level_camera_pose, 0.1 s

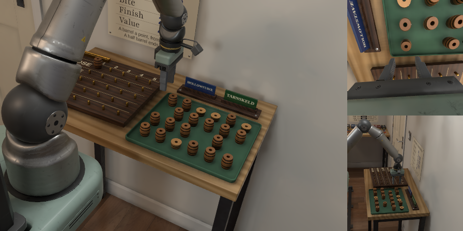R 34 589 977, 0 100 0, -40 0 -92, 46. Base. Camera 1526, 6 59 81, 100 -9 0
R508647494500600500460500408046 B500500500

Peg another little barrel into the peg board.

R514650491500600500460500408046
